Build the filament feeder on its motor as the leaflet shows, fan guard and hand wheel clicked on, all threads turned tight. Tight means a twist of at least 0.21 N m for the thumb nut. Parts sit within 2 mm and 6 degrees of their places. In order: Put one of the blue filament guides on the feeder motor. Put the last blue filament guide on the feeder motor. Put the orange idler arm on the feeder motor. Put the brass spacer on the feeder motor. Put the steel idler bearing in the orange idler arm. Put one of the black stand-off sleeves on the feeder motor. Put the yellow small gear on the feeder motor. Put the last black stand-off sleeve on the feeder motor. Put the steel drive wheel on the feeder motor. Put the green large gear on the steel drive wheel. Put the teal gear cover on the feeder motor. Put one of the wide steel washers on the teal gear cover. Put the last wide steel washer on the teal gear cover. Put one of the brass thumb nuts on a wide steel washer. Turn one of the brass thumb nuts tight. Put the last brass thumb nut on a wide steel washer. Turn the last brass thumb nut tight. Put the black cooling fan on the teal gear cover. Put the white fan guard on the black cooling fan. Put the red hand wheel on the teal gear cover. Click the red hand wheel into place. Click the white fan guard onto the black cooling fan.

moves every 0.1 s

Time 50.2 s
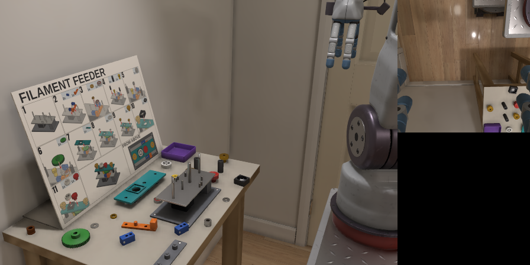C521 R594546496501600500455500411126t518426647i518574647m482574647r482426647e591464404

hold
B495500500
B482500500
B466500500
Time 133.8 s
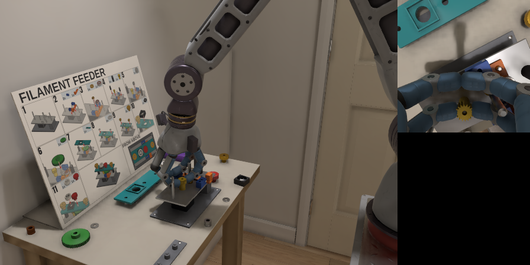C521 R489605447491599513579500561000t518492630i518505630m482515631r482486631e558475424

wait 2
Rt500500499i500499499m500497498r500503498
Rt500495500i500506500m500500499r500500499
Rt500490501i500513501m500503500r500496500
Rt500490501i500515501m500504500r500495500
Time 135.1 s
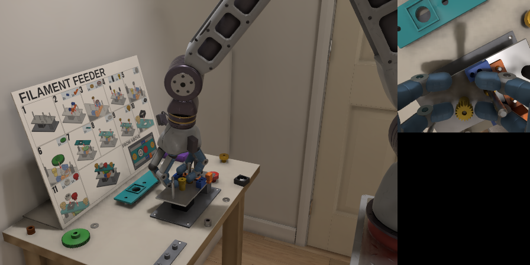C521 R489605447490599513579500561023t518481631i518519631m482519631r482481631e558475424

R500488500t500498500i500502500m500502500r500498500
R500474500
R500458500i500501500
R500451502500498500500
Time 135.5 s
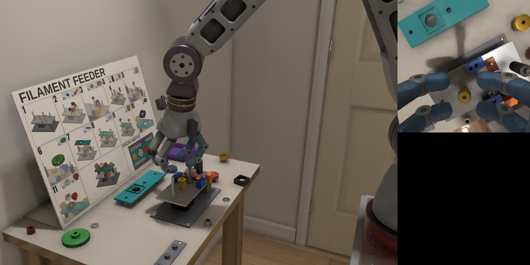C521 R489596447490599513579500561026t518479631i518521631m482521631r482479631e564472422

R502453511502491501500
R503465522504484503500
R504490532505476506500
R506512538505471507500
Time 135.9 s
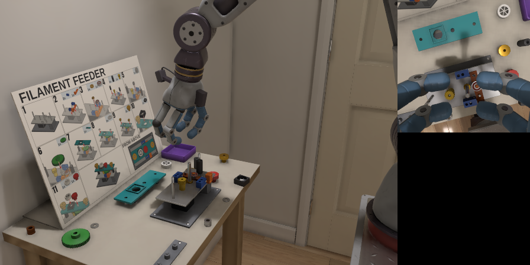C521 R490583457481597514561500579026t518479631i518521631m482521631r482479631e574468422

R506523537505472508500
R506521532504475508500
R505519529503477507500
R505518527503479506500
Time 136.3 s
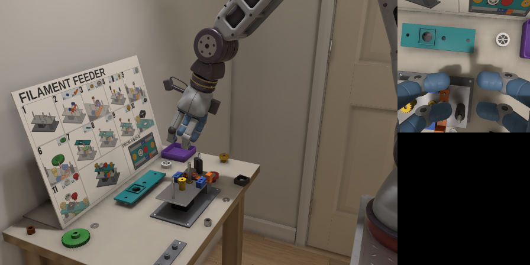C521 R492591469469594510533501594026t518479631i518521631m482521631r482479631e574469429

R505517525502481506500
R505515523502482506500
R505515523501481506500
R505516524501481506500
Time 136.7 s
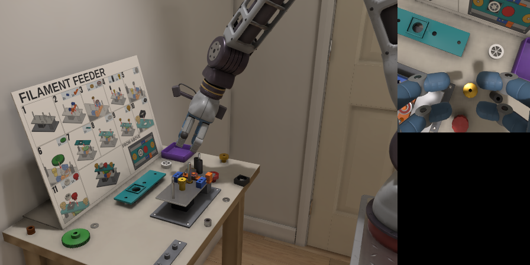C521 R494598479458591501504500600026t518479631i518521631m482521631r482479631e572472438

R506516525500480507500
R505515524500481507500
R505513522500483506500
R503510515500488504500
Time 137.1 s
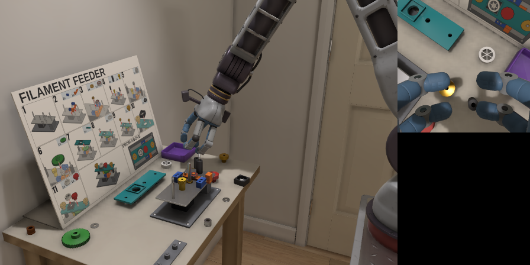C521 R496603488452587491482500598026t518479631i518521631m482521631r482479631e569477450

R502505507500494502500
hold
hold
hold
R498512502
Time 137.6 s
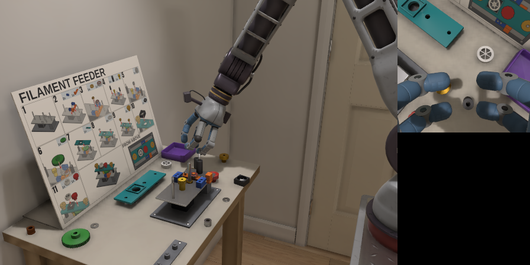C521 R496605489451586488477500597026t518479631i518521631m482521631r482479631e568478452

R497523505
R497527504500500499500
R500519502
R500511500
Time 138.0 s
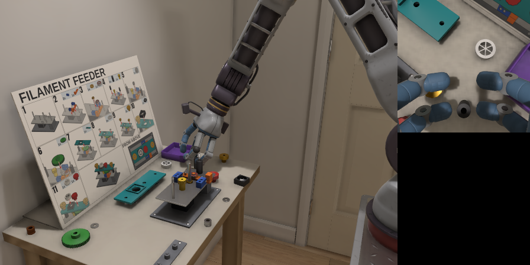C521 R495614491452587488477500597026t518479631i518521631m482521631r482479631e564483457

hold
hold
hold
R500501500t500503500i500498500m500498500r500502500
Rt500506500i500495500m500495500r500505500
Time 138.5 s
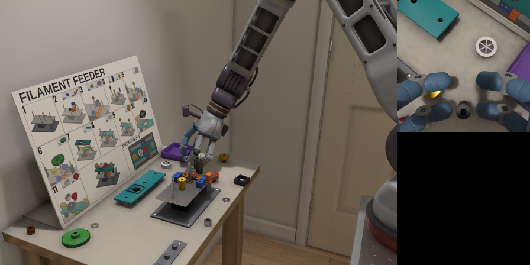C521 R495615491452587489477500597024t518480631i518520631m482520631r482479631e563483458

R500501500i500495500m500495500
Rt500504500i500495500m500495500r500505500
Rt500502500i500495500m500495500r500505500
Rt500502500i500495500m500495500r500505500
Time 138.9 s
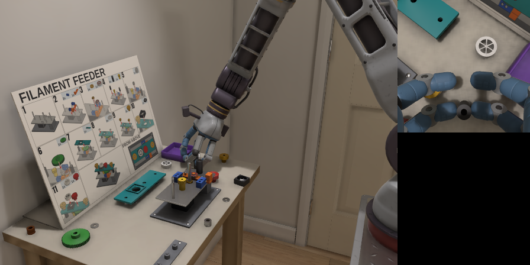C521 R495615491452587489477500597013t518486631i518514631m482515631r482485631e563484458

Rt500503500i500495500m500495500r500505500
Rt500504500i500495500m500500499r500500499
Rt500504500i500495500m500500499r500500499
Rt500504500i500495500
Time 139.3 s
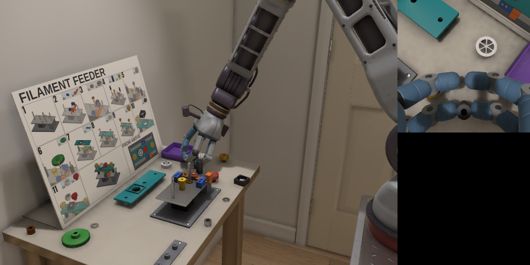C521 R495615491452587489477500597003t518490631i518508631m482514631r482485631e563484458

Rt500504500i500495500
Rt500504500
Rt500504500
Rt500501498i500497497m500497498r500503498
Ri500496497m500496498r500504498
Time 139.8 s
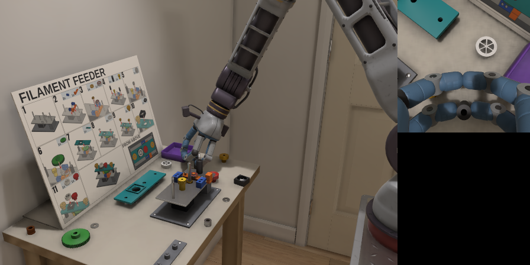C521 R495615491452587489477500597000t518493632i518506632m482514631r482485631e563484458

Rt500501497i500495497m500495498r500505498
Rt500502499
R500497500
R500486500
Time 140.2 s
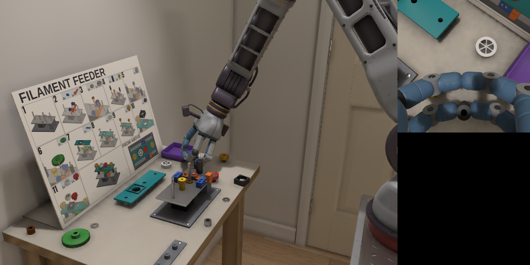C521 R495614491452587489477500597000t518492631i518505630m482513630r482486630e563483458

R499472496500498500500
R497459486500494500500
R495457473500489500500
R492465457500482500500
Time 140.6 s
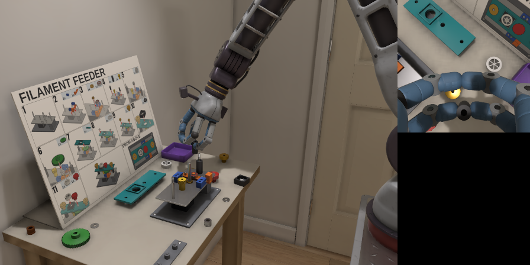C521 R494598483453587484466499594000t518492631i518505631m482513630r482486630e569477449

R489476444499477500500
R489483438499475500500
R489485437500474500500
R489485437500474500500t500501499i500497499
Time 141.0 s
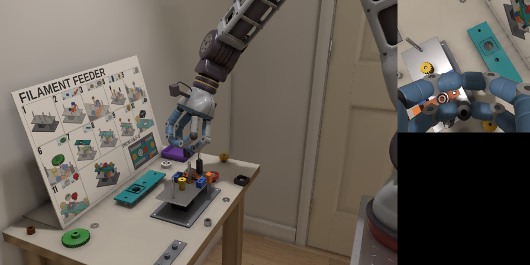C521 R490592461461587470439500579000t518492631i518505631m482513630r482486630e570473439

R489486438499474500500i500497499
R490486440499475500500i500497498
R491490446499477500500
R494497459499482500500
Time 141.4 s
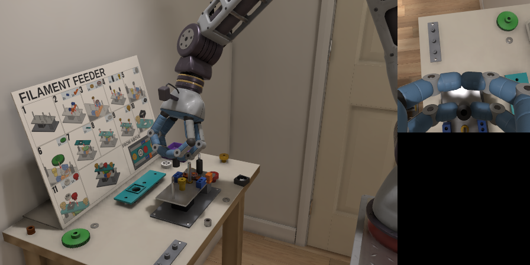C521 R486586434475587458414500551000t518492631i518504630m482513630r482486630e568472430

R496504474499488500500
R498504488
hold
hold
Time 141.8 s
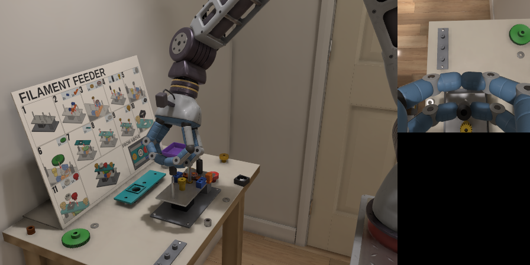C521 R485587429478587456410500544000t518492631i518504630m482513630r482486630e565472429

hold
hold
R499501500
R498503500i500498499
R498505500
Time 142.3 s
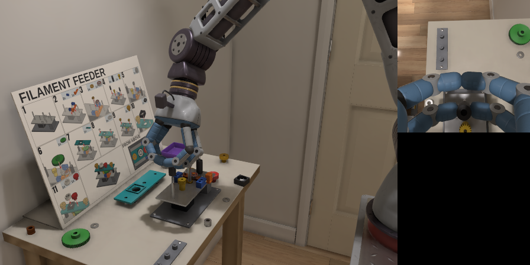C521 R485588429478587455410500544000t518492631i518504630m482513630r482486630e565473429

R499507500
R500512500
R500518500t500501499
R500523500
